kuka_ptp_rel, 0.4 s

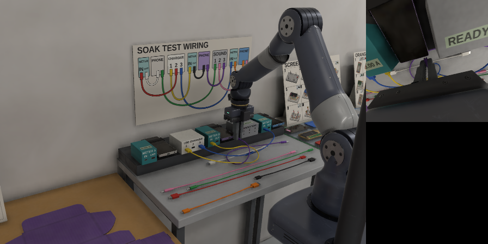R joints 7 43 81 0 56 -6, 541 -57 67, -1 0 -100, -1 -100 0, 8. Torso joints 524. Base. Camera -379 798 591, 78 -51 -35, -54 -84 1

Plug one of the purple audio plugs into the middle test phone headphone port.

PTP_REL {A1 -0.02, A2 0.83, A3 -1.61, A4 0.00, A5 0.78, A6 0.02}
GRIP(0.0)
SET_base({forward -0.3, left 0.0, turn_left 0.00})
